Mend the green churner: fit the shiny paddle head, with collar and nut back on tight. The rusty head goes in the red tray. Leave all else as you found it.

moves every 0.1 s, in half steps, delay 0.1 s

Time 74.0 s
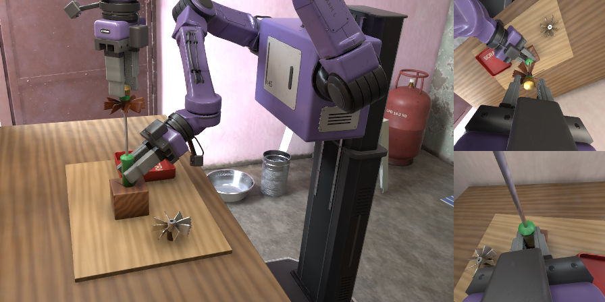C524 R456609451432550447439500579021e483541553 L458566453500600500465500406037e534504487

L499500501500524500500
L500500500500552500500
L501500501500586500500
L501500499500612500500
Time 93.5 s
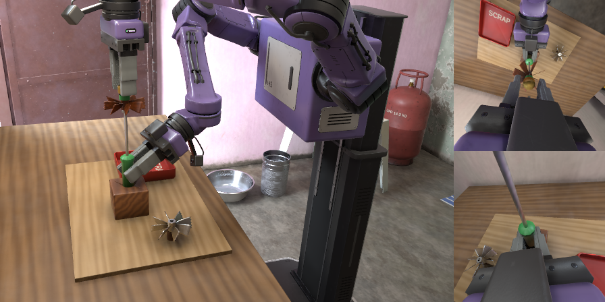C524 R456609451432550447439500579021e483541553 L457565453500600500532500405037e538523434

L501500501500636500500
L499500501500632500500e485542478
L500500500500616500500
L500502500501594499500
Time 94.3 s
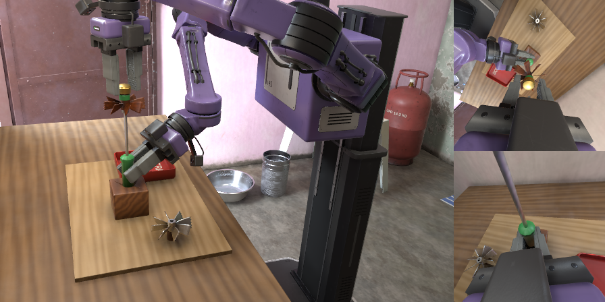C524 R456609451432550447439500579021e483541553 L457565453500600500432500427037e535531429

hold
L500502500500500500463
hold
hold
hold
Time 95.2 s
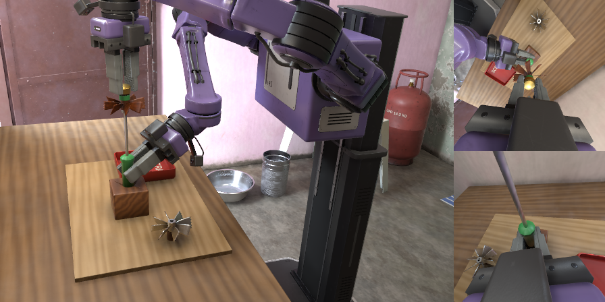C524 R456609451431550447439500579021e483541553 L457565453500600500443500418024e536530430

L501500501500384500500e512468513
L500500500500368500500
L500502500500364500500
L500502500500362500500
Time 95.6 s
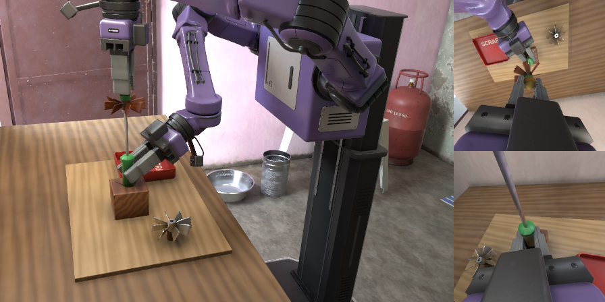C524 R456609451431550447439500579021e483541553 L458565453500600500516500401024e538524433

L500500500500362500500e511464526
L500500500500364500500
L500500500500364500500
L500500500499364499500
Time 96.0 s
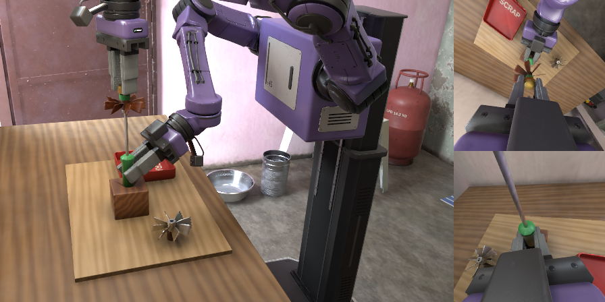C524 R456609451431550447439500579021e483541553 L458565453500600500579500439024e540519436

L500500500499364499500
L500500500500364500500e505466540
L500502500500364500500
L500502500500362500500
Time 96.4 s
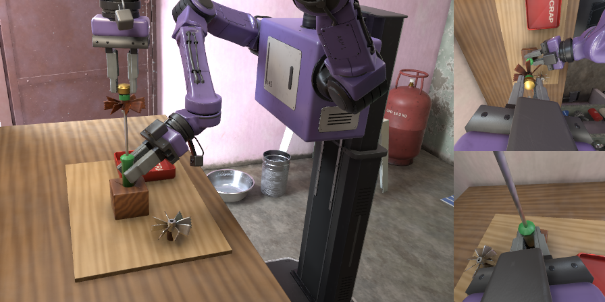C524 R456609451431550447439500579021e483541553 L458565453500600500598500520024e541511444

L500500500500362500500
L499500501501364499500
L500500500501364499500e496478551
L500500500500364500500
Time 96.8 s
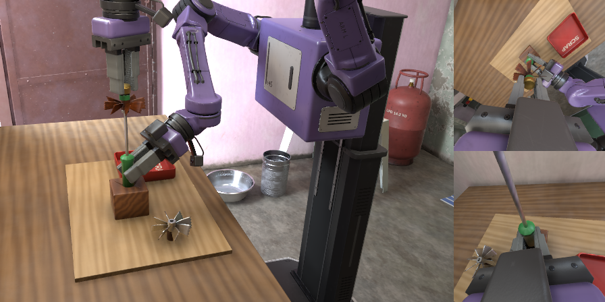C524 R456609451432550447439500579021e483541553 L457565453500600500539500592024e541505455

L501500501499364499500
L500500500499364499500
L500500500500364500500
L500500500500362500500
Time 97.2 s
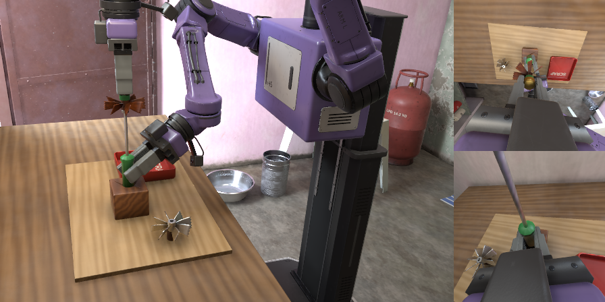C524 R456609451432550447439500579021e483541553 L458565453500600500466500594024e541503463

L500500500500362500500e489494549
L500500500500364500500
L500500500500364500500
L500500500499364499500
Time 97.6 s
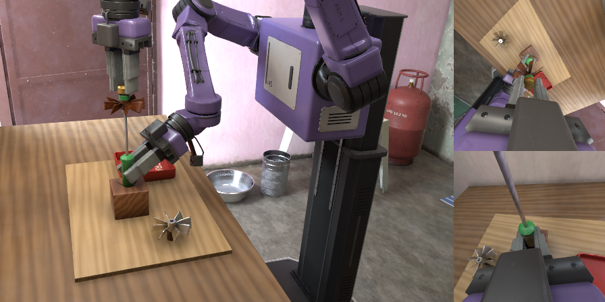C524 R456609451431550447439500579021e483541553 L458565453500600500407500536024e539501472

L500500500499362499500
L500498500499364499500
L500496500500366500500
L500496500500382500500
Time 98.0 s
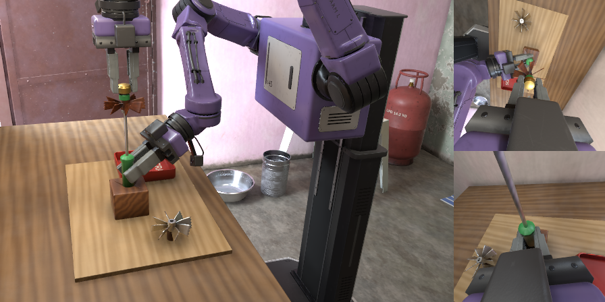C524 R456609451431550447439500579021e483541553 L457565453500600500417500444024e535503483

L500496500500406500500
L500496500500442500500
hold
hold
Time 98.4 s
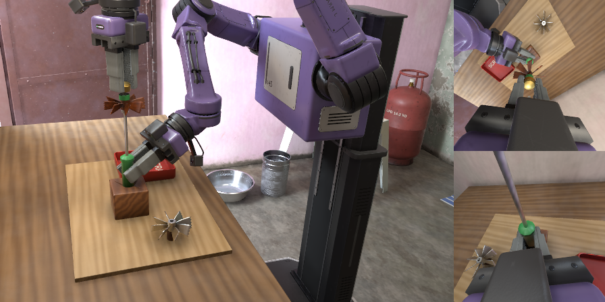C524 R456609451431550447439500579021e483541553 L457564453500600500449500414024e534503486

hold
L501490499
L502482496
L500480483
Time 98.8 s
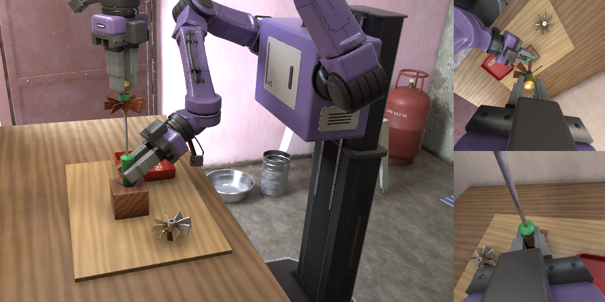C524 R456609451431550447439500579021e483541553 L458563453500600500449500414024e534503486

L499484467
L500492445500498500500
L500498428
L499506421500496500500
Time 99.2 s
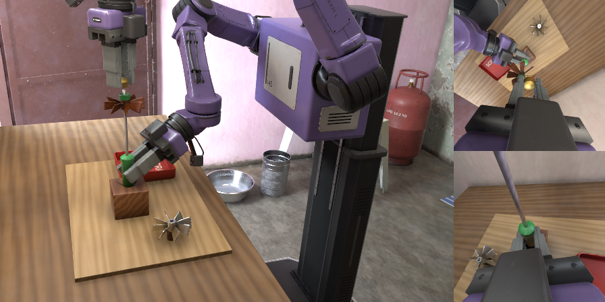C524 R456609451432550447439500579021e483541553 L458561444500600500450500413024e533504480

L499512424
L499522432
L499530438497498500500
L500542442
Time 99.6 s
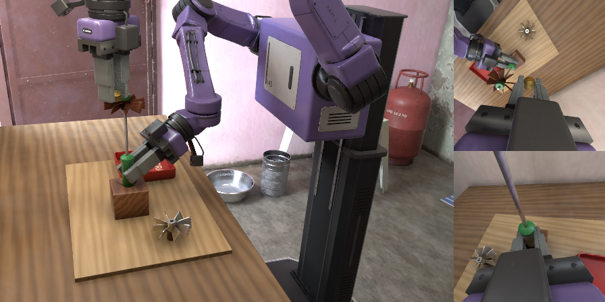C524 R456609451432550447439500579021e483541553 L457564431500600500451501413024e530507472

L500552448499496501500
L500562453
L499570462500496500500
L501580469
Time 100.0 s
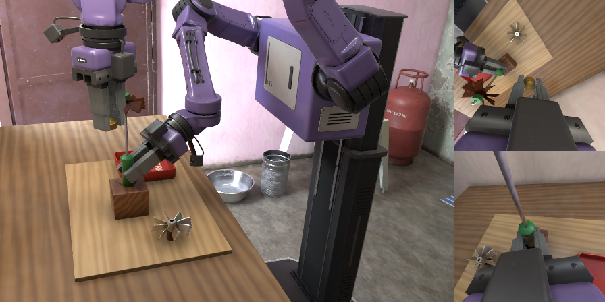C524 R456609451432550447439500579021e483541553 L457573423500600500453500412024e528509469

L499588476500496500500
L500598483
L500604489499496501500
L502614493
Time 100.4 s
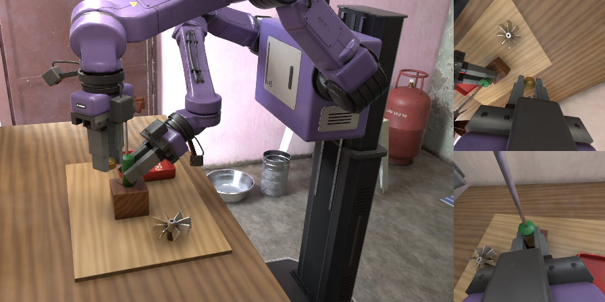C524 R456609451432550447439500579021e483541553 L457592418500600500455500411024e523515465

L500620497499496501500
L500624500500496500500
L500620500500496500500
L500604500500496500500
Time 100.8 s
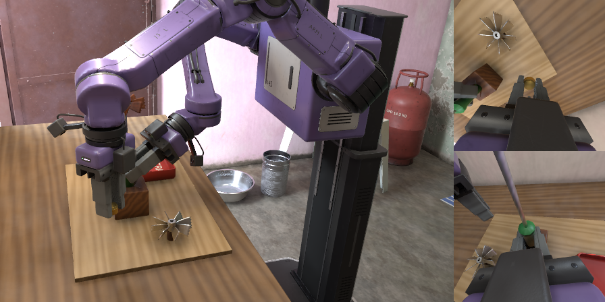C524 R456609451432550447439500579021e483541553 L457614418500600500457500410024e517523463

L500584500
L500558500
L501540501
L501524501
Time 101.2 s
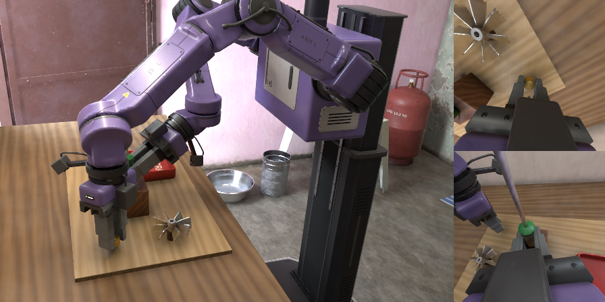C524 R456609451432550447439500579021e483541553 L457627418500600500458500409024e514528462

L501516501
L500508500
hold
hold
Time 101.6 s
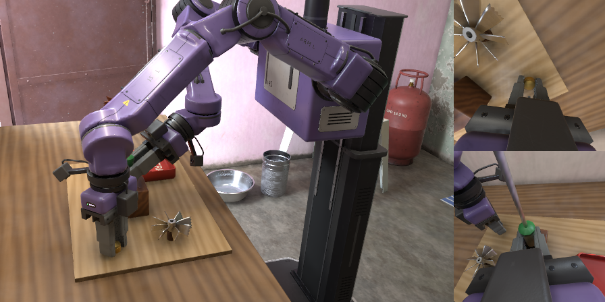C524 R456609451431550447439500579021e483541553 L457629418500600500458500409024e513530462

L500500500500500500518
hold
hold
hold
L500492500
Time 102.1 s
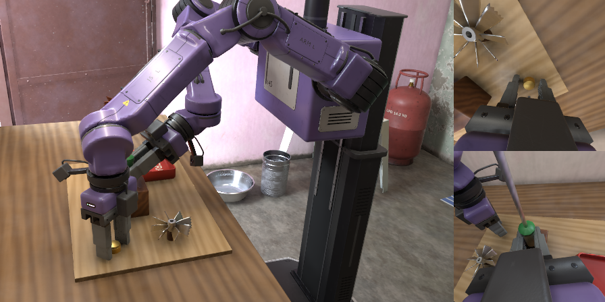C524 R456609451431550447439500579021e483541553 L457629418500600500458500409042e513530462

L500480500
L500458500500502500500
L500432500500506500500
L500404500500512500500
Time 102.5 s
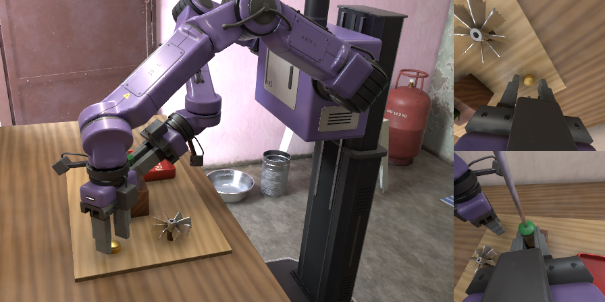C524 R456609451432550447439500579021e483541553 L457625418500600500458500409042e514528462

L499378501500518500500
L499366501500522500500
L500362503500524500500
L501370504501524499500
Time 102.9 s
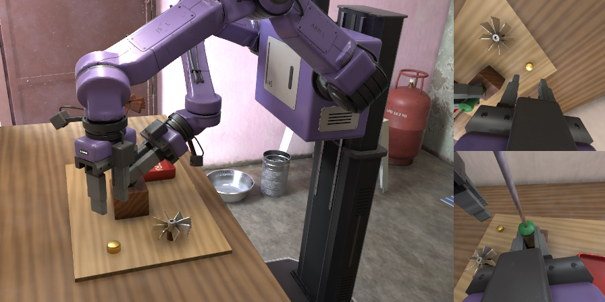C524 R456609451431550447439500579021e483541553 L457600418499600500446499416042e522517464

L501378510501522499500
L500392517500520497500
L498402524499518499500
L499414531500516500500
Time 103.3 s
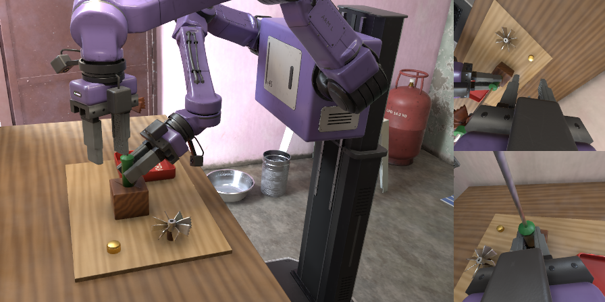C524 R456609451431550447439500579021e483541553 L457579421500600500435500424042e527511465

L501422535500514500500
L502434542500514500500
L500444550501514499500
L500454555501512499500
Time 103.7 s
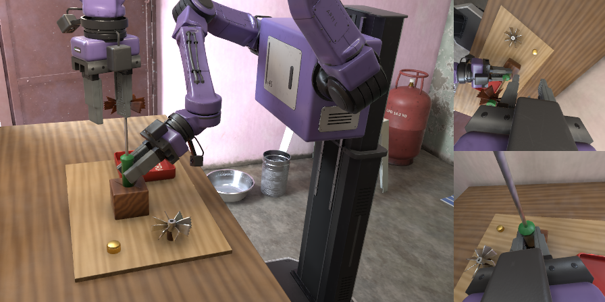C524 R456609451431550447439500579021e483541553 L457566428500600499429499430042e531507469

L499464562501512499500
L500476569500512500500
L501484576500514500500
L501492576500514500500
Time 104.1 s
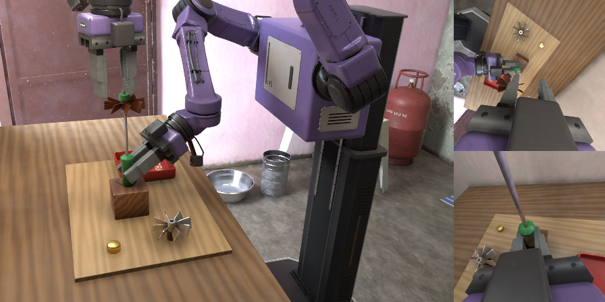C524 R456609451431550447439500579021e483541553 L457561438500600500424500435042e533505473

L500498575500514500500e512490544
L500506561501510499500e509494538
L500518544501508499500
L501528521
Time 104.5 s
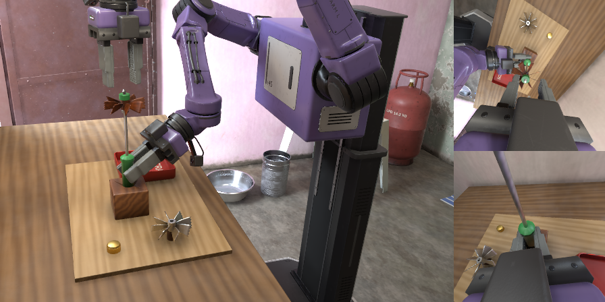C524 R456609451432550447439500579021e483541553 L457562452500600499419500441042e535503482

L500536508
L501534501
L500526500
L500516500
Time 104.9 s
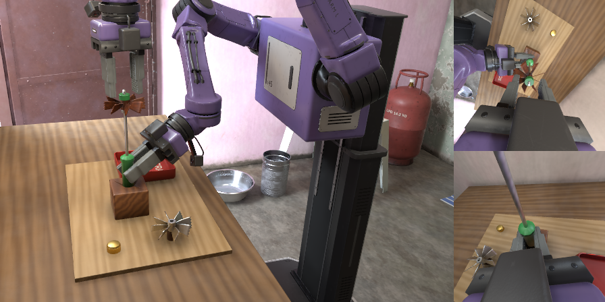C524 R456609451432550447439500579021e483541553 L458568453500600500419500442042e535503483

hold
hold
hold
L500498500500500500472
hold
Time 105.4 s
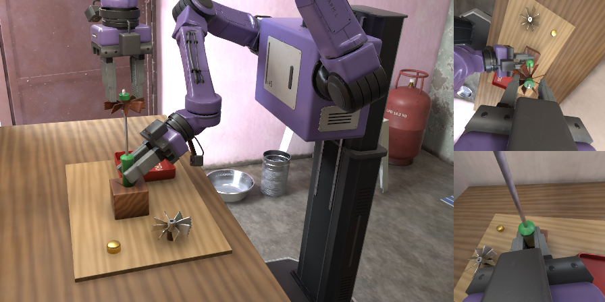C524 R456609451431550447439500579021e483541553 L458569453501600500419500442042e535503483

hold
hold
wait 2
L500488500
L500476500500504500500
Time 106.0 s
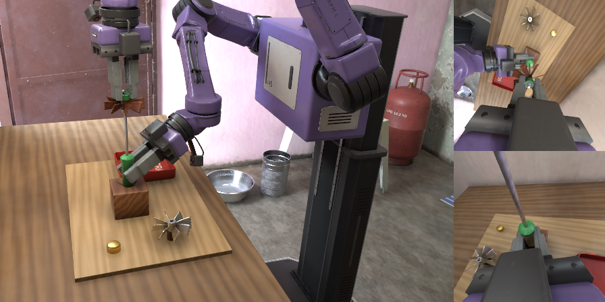C524 R456609451432550447439500579021e483541553 L458568453501600500419500442019e535503483

L499462496499520501500
L497460489500538500500
L492468474500556500500
L485482459500570500500
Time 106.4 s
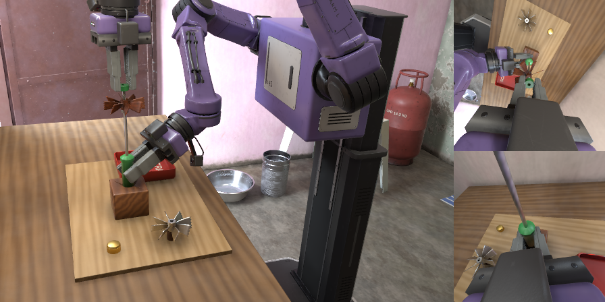C524 R456609451432550447439500579021e483541553 L457562452500600500411500455019e536502480

L479496440500586500500
L476500432500600500500
L475508427500604500500
L476514432500602500500
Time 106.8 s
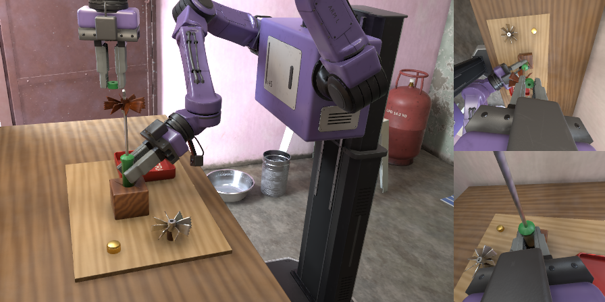C524 R456609451432550447439500579021e483541553 L454561441500600500400500508019e532506468

L477524439500598500500
L480532444500596500500
L481542449499596501500
L484550454499594501500
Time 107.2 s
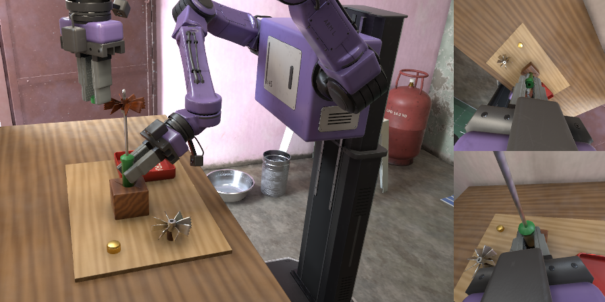C524 R456609451432550447439500579021e483541553 L450564431500600500419500559019e529512459

L487560460500582500500
L488568467500564500500
L489578471500538500500
L491586476
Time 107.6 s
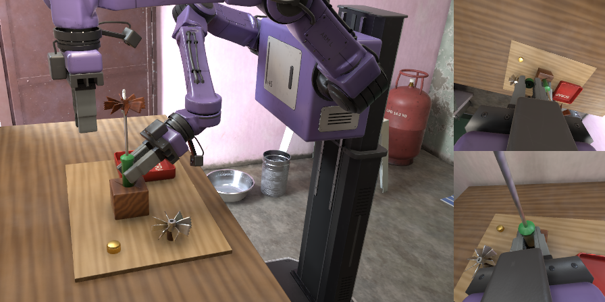C524 R456609451431550447439500579021e483541553 L447575423500600500459500591019e526518452

L493596481
L495604489
L499614493
L500622497
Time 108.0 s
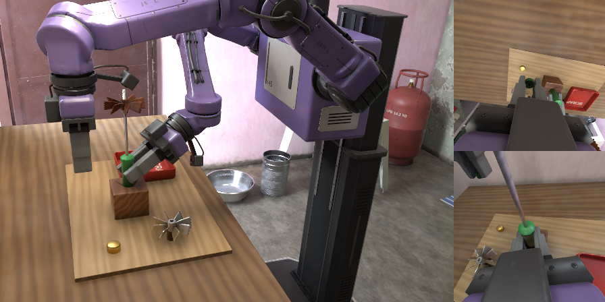C524 R456609451431550447439500579021e483541553 L446594419501600500466500594019e522525449

L500628500
L500624500
L500604500
L500582500
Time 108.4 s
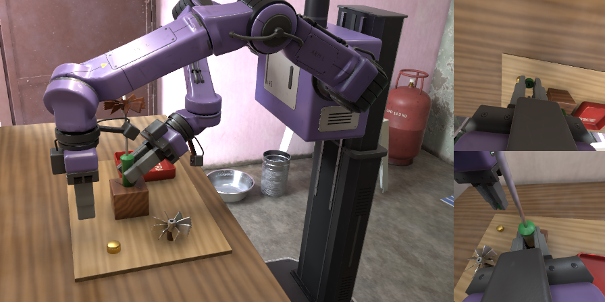C524 R456609451432550447439500579021e483541553 L446617419501600500466500594019e518533447

L500558500
L500540500
L500524500
L500516500
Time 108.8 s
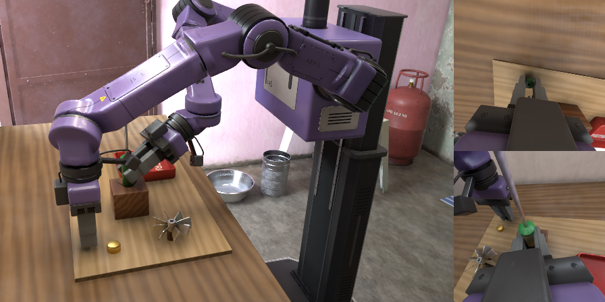C524 R456609451432550447439500579021e483541553 L446627419500600500466500594019e516536447

hold
hold
L499500501
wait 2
L500500500500500500540
